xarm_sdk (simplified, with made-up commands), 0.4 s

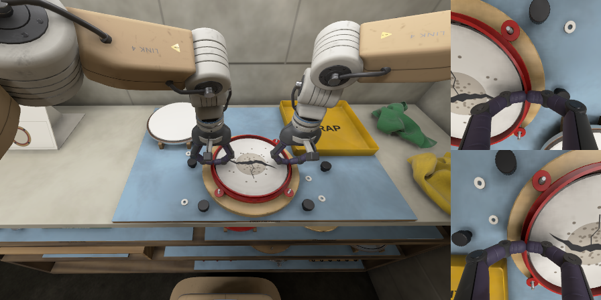R 433 -176 53, 0 0 -100, 0 100 0, 0, tips 0 -8 129, 0 7 131. L 432 32 53, 0 -1 -100, 0 100 -1, 0, tips 0 8 129, 0 -6 131. Base. Head 0 49. Camera 109 -1 485, 66 0 -75, 0 -100 0
right.set_servo_cartesian([433.0, -175.9, 53.2, 179.7, 0.0, -179.7])
right.set_gripper_position(0)
right.move_thumb(0.0, -7.5, 129.4)
right.move_index(0.0, 6.7, 130.7)
left.set_servo_cartesian([432.3, 31.6, 52.8, -179.6, -0.1, -179.8])
left.set_gripper_position(0)
left.move_thumb(0.0, 8.0, 129.3)
left.move_index(0.0, -6.1, 130.8)
base.move(0.0, 0.0, 0.0)
head.move(0.1, 48.7)

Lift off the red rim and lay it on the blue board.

right.set_servo_cartesian([432.7, -176.6, 65.3, 179.8, 0.0, -179.7])
right.set_gripper_position(4)
right.move_thumb(0.0, 8.1, 116.6)
right.move_index(0.0, -20.2, 108.4)
left.set_servo_cartesian([432.0, 32.6, 64.7, -179.8, -0.1, -179.8])
left.move_thumb(0.0, -7.6, 116.5)
left.move_index(0.0, 20.8, 108.5)
base.move(0.0, 0.2, 0.0)
head.move(0.2, 48.8)
